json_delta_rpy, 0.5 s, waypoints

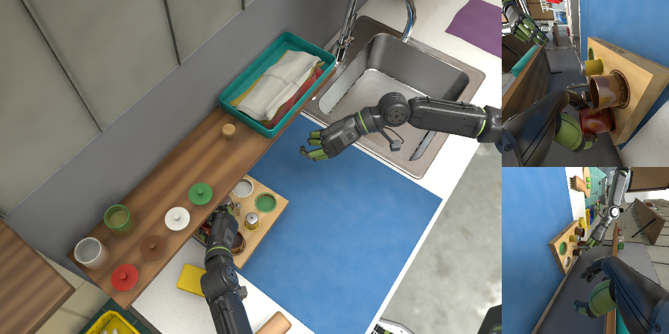R 632 -244 175, 75 3 -66, -4 100 0, 43, tips 15 18 125, 24 75 125, 6 76 125, -10 40 66, -21 39 60. L 732 67 80, 81 -6 -59, 3 100 -7, 45, tips 16 -16 125, 25 -77 125, 6 -76 125, -10 -43 56, -22 -42 51. Base. Camera 427 283 1038, 29 -38 -88, -79 -61 0

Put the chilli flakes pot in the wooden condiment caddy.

{"right": {"position": {"x": 0.2, "y": 0.0, "z": -0.1}, "grip": 0.45, "thumb": {"thumb_x": 0.0, "thumb_y": 0.2, "thumb_z": 0.0}, "index": {"index_x": 0.0, "index_y": -0.1, "index_z": 0.0}, "middle": {"middle_x": 0.0, "middle_y": 0.4, "middle_z": 0.0}, "ring": {"ring_x": -0.1, "ring_y": -0.1, "ring_z": -0.6}, "little": {"little_x": 0.2, "little_y": 0.0, "little_z": 0.2}}, "left": {"position": {"x": -0.4, "y": 0.5, "z": -6.1}, "grip": 0.32, "thumb": {"thumb_x": 0.0, "thumb_y": -17.7, "thumb_z": -3.0}, "index": {"index_x": -0.9, "index_y": 9.1, "index_z": -1.1}, "middle": {"middle_x": 0.2, "middle_y": 9.0, "middle_z": -2.2}, "ring": {"ring_x": -0.1, "ring_y": -0.2, "ring_z": 0.0}, "little": {"little_x": 0.3, "little_y": 0.0, "little_z": -0.1}}, "base": {"forward": 0.1, "left": -0.2, "turn_left": 0.0}}
